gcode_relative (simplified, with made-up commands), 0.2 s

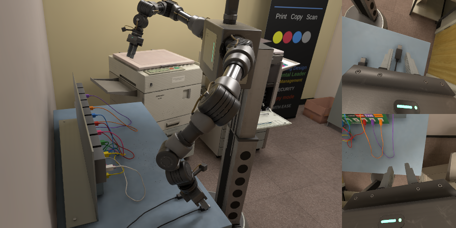R 528 -320 388, 29 17 -94, 50 -87 0, 32. L 234 548 38, -54 -17 -83, -31 95 0, 32. Base. Camera 492 1332 789, -13 -90 -43, -99 11 6

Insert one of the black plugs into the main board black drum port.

T2 G91 G1 X-1.4 Y-0.6 Z-13.5
